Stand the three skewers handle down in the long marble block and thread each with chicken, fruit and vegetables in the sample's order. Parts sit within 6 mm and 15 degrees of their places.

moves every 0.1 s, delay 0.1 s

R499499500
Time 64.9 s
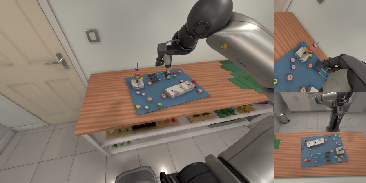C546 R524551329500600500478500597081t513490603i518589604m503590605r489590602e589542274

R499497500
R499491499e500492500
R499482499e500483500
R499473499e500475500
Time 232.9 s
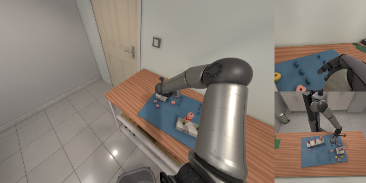C546 R566624362516587547599489488026t512513604i512565605m505537562r492534555e556536297

R514502522497476501500
R515502522497476501500
R516503522497476500500
R516503522497476500500
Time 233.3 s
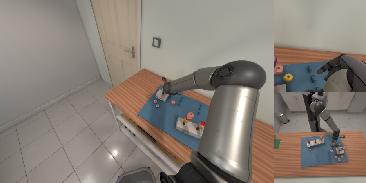C546 R571625371500589545597490520026t513513604i512565605m505537562r492534555e562537295

R516505521497476500500
R516506521497477501500
R516508521497477501500
R514510521497477501500
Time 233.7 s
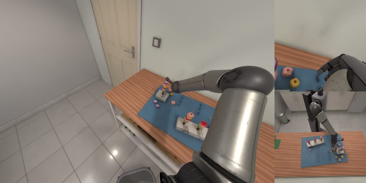C546 R576627378488591540590492543026t513513604i512565605m505537562r492534555e568540294

R513513520497476501500
R511516518498476501500
R510518517497476501500
R508521514497477501500
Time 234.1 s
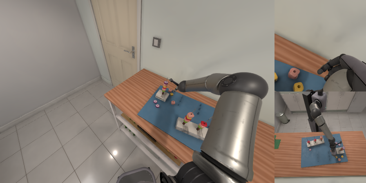C546 R580633384477592532574495567026t513513604i512565605m505537562r492534555e570547296

R505521514497477501500
R502522512498477501500
R500521509498478501500
R499522506498482501500
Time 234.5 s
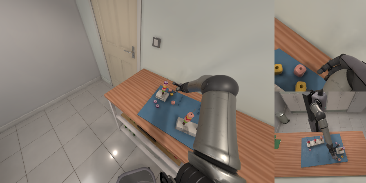C546 R581641388469593521554499584026t513513604i512565605m505537562r492534555e563555303

R498522503
R498518501
hold
R498503499
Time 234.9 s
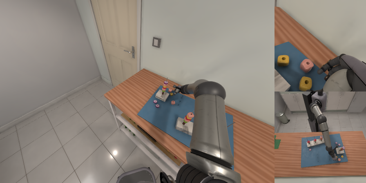C546 R581648389467593517546500589026t513513604i512565605m505537562r492534555e563562306

R499500499
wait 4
R499498499
hold
hold
R499498499500499500500
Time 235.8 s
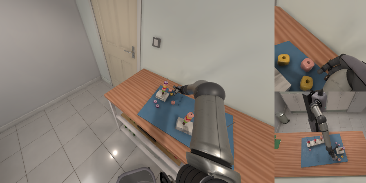C546 R581648389467593517546500589026t513513604i512565605m505537562r492534555e563562306

hold
hold
hold
R497503499
R495508499500500499500
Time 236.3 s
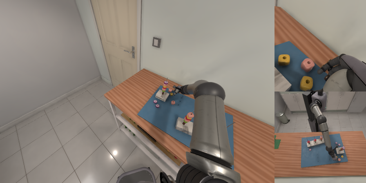C546 R580648389466593517545500589026t513513604i512565605m505537562r492534555e563562306

R493512500
R493513501t500505500i500495500
R494511501
R496507501t500505500i500494500
